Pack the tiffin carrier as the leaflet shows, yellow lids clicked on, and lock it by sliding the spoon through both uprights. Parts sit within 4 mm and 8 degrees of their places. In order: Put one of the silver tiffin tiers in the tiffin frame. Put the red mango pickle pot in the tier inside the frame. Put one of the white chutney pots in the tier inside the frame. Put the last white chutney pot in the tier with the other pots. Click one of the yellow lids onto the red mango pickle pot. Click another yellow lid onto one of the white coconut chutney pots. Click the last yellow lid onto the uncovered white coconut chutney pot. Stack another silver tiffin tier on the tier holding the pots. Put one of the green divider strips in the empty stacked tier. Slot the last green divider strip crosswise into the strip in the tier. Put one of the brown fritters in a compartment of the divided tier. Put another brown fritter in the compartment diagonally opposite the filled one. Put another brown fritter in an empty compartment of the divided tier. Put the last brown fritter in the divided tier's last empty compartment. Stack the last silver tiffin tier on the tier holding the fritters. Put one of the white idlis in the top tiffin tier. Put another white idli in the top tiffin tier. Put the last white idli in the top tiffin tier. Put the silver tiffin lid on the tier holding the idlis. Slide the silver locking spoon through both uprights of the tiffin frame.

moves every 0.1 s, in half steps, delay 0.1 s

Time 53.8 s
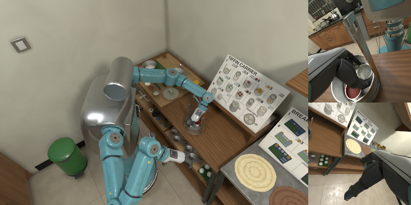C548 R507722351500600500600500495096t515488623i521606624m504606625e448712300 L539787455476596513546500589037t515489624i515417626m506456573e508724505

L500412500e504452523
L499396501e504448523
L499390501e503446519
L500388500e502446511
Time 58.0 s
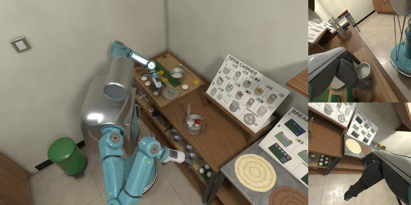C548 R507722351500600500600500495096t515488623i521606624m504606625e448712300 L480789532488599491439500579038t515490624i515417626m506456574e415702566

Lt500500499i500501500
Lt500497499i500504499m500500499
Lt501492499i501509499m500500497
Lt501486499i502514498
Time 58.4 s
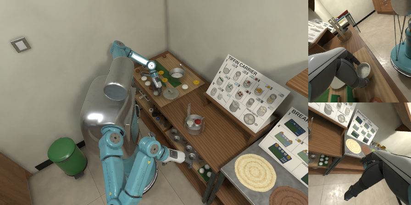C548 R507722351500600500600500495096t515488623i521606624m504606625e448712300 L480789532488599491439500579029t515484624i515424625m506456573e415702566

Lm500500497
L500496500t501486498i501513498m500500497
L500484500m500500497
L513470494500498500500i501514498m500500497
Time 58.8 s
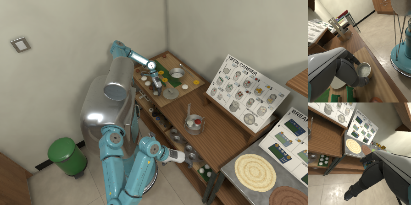C548 R507722351500600500600500495096t515488623i521606624m504606625e448712300 L480788532488599491439500579026t515482624i515425625m506456569e415702566

L535454488500496500500m500500497
L558444478499492501500
L573442467499488501500m500500497
L580442461500482500500
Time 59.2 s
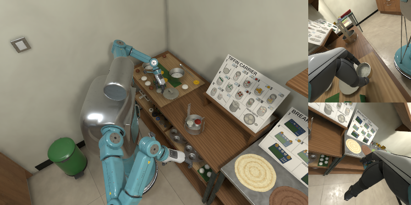C548 R507722351500600500600500495096t515488623i521606624m504606625e448712300 L489778528488599490435500576026t515482624i515425626m507456566e417701567

L582442457499478499500
L579444451499478499500m500499498
L578446447500476500500
L578448444500474500500
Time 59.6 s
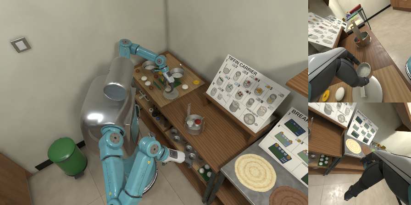C548 R507722351500600500600500495096t515488623i521606624m504606625e448712300 L506766519489599488425500566027t515482624i515425626m507456563e429702569

L576448441499472499500
L572450436499472499500
L568452432499472499500
L567454427500470500500
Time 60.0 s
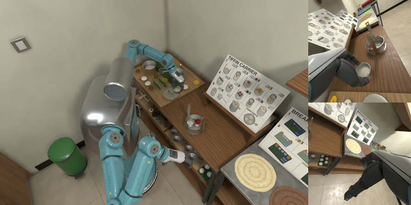C548 R507722351500600500600500495096t515488623i521606624m504606625e448712300 L522755505492599486413500550027t515482624i515425626m507455562e445704569

L563454423500470500500e602500471
L559456418499472499500e603492462
L552460414499472499500e603488454
L548464409500472500500
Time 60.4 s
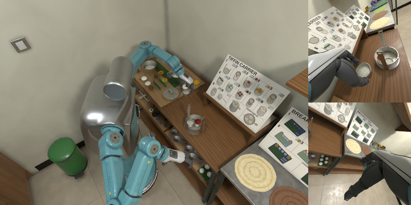C548 R507722351500600500600500495096t515488623i521606624m504606625e448712300 L535746488495599485405500531027t515482624i515425626m507455562e467705563

L544466405500474500500
L534470400499474499500
L527476398500476497500
L519486398501478499500
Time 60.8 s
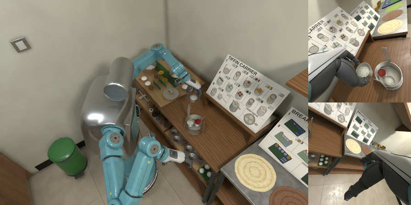C548 R507722351500600500600500495096t515488623i521606624m504606625e449713300 L544739468498599484401500512027t515482624i515425626m507455562e489702548

L510496397500480500500e566488406
L504508414499486499500e549492416
L499518442499490499500e529500445
L498520470
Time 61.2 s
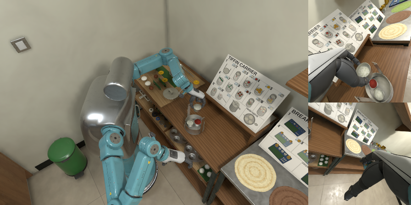C548 R507722351500600500600500495096t515488623i521606624m504606625e449712300 L546739448500599484400500499027t515482624i515425626m507455562e503700529

L498512489500498500500
hold
hold
hold
L499520499
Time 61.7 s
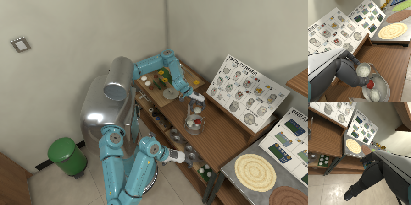C548 R507722351500600500600500495096t515488623i521606624m504606625e448712300 L545741446500599484400500497027t515482624i515425626m507455562e505700525

L497544497
L497564497500502500500
L499574499
L500578500
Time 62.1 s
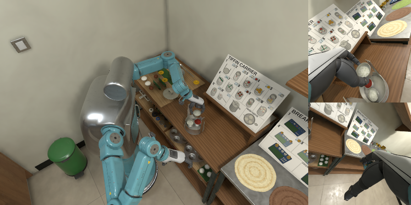C548 R507722351500600500600500495096t515488623i521606624m504606625e448712300 L545749445500599484400500498027t515482624i515425626m507455562e505705525

L500578500e497536500
L500576500e497534497
L500576500e497538497
L500576500e496540496
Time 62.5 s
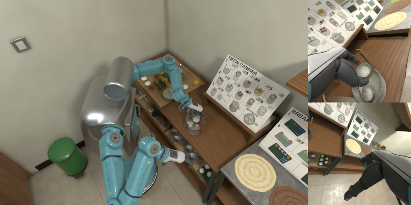C548 R507722351500600500600500495096t515488623i521606624m504606625e448712300 L545766445500599484400500498027t515482624i515425626m507455562e505713524

L500570500e495538494
L500556500e495530497
L500542500e496522496
L500530500
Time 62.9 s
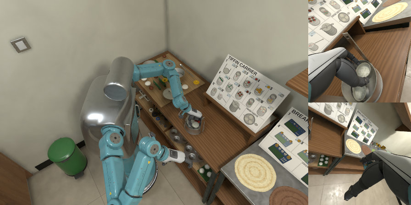C548 R507722351500600500600500495096t515488623i521606624m504606625e448712300 L545781445500599484400500498027t515482624i515425626m507455562e504721523

L500522500
L500518500
L500518500
L500518500
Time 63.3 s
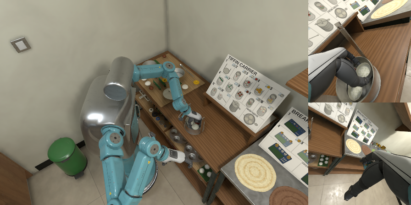C548 R507722351500600500600500495096t515488623i521606624m504606625e448712300 L545786445500599484400500498027t515482624i515425626m507455562e503724523

L500518500
L500510500
hold
hold
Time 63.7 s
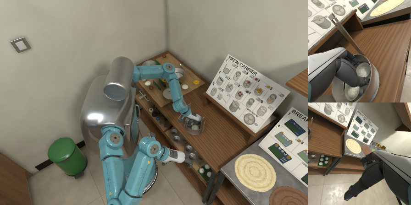C548 R507722351500600500600500495096t515488623i521606624m504606625e448712300 L545790445500599484400500498027t515482624i515425626m507455562e503726522

Lt500493499i500507499
Lt499500500i500501500
Lt500501500i500499500
Lt500501500i500498500
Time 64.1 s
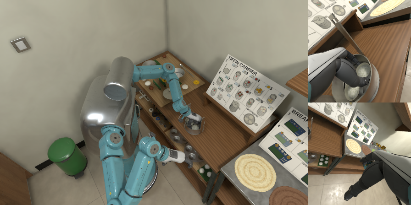C548 R507722351500600500600500495096t515488623i521606624m504606625e448712300 L545789445500599484400500498028t515483624i515424626m507455562e503726522

Lt500502500i500498500
Lt500503500i500498500
Lt500505500i500496500m500501504
Lt500503500m500501506
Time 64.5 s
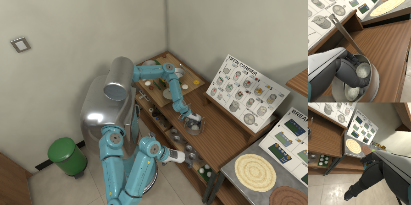C548 R507722351500600500600500495096t515488623i521606624m504606625e448712300 L545789445500599484400500498032t515486624i515421626m507455562e503726522

Lm500500506
Lm500500506
L500496500m500500506
L500490500
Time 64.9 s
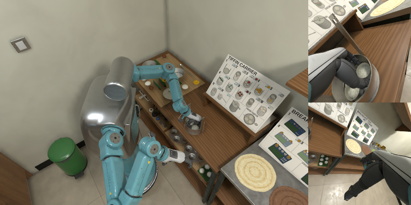C548 R507722351500600500600500495096t515488623i521606624m504606625e448712300 L545789445500599484400500498036t515488624i515419626m507456571e503726522

L500474500
L500454500
L500432500e508460506
L499414499e509448508
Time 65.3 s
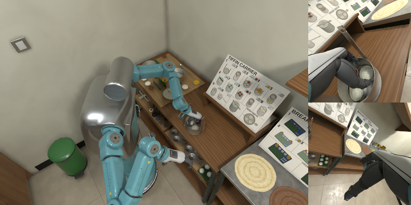C548 R507722351500600500600500495096t515488623i521606624m504606625e448712300 L545782445500599484400500498036t515488624i515419626m507456574e503724523

L500402500e508444506
L500398500e505446506
L500400500e504448504
L500404500e503450503
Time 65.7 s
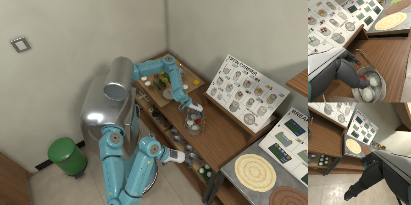C548 R507722351500600500600500495096t515488623i521606624m504606625e448712300 L545761445501599484400500498036t515488624i515418626m507456574e505712524

L500416500e503456500
L499438499e501466499
L499462499
hold
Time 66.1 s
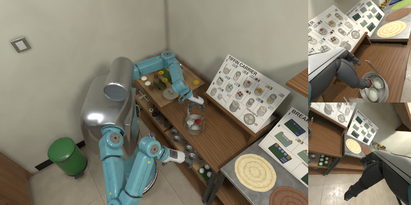C548 R507722351500600500600500495096t515488623i521606624m504606625e449712300 L545745445500599484400500498036t515488624i515418626m507456574e505703525

hold
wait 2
L500500500
Lt500502500i501496500m499500504
Lt500510501i503488501m499498521
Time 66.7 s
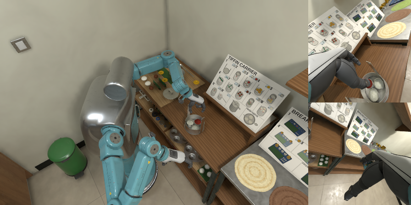C548 R507722351500600500600500495096t515488623i521606624m504606625e448712300 L545744445500599484400500498036t515488624i515418626m506456574e505702524

Lt500518500i505484500m499478542
Lt501520498i506481498m500445544
Lt501514498i506487498m501447527
Lm502464508
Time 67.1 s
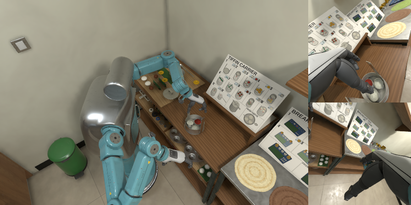C548 R507722351500600500600500495096t515488623i521606624m504606625e448712300 L545744445500599484400500498084t515507624i521397625m505420624e505702524

Lm501483500
hold
L500498503t500498501i500503501m500503500
L499488520500502500500t500492502i500508501m500511500
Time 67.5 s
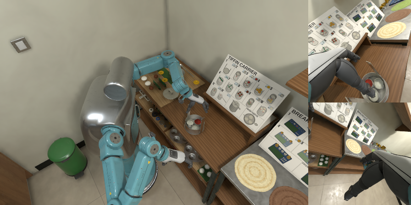C548 R507722351500600500600500495096t515488623i521606624m504606625e448712300 L545744445500599484400500498096t516512623i523396625m507395626e505702524

L496478541501506499500t500489501i500511500m500511499
L490486570501510499500t500487500m500511499
L483502595503512500500i501504498m500512500
L481516608504514502500i501506499m500512500
